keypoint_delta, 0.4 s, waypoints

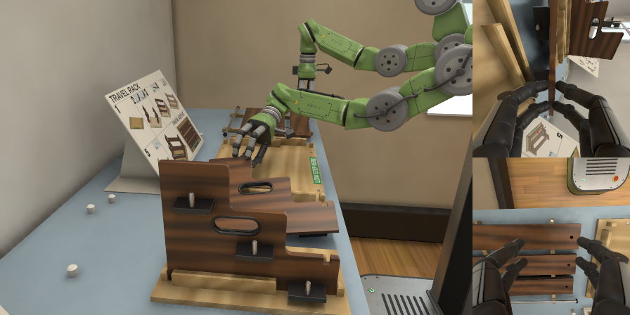R 262 325 1354, 0 100 0, -13 0 -99, 82, tips 18 -49 147, 18 49 147, -18 49 147, -18 -49 147. L 16 349 849, -48 43 -77, -16 -90 -41, 8, tips 18 13 145, 18 -11 144, -18 -8 143, -18 9 143. Base. Camera 458, 0 38 93, 100 0 0

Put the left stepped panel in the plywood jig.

R500500500500500504499500495t500500500i500500500m500500500r500499500 L498502497497484493503515507t500506502i500489504m500488503r500509503 B500500500
